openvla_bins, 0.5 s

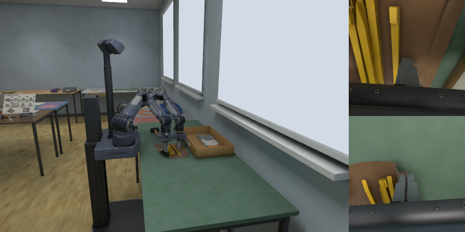R -61 247 1536, 0 97 24, -98 5 -19, 2. L 32 255 1686, -5 100 8, 96 3 29, 0. Base. Camera 688, 0 -97 -25

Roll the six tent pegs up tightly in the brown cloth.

128 128 128 128 128 128 0 128 133 129 128 128 129 1 128 128 128
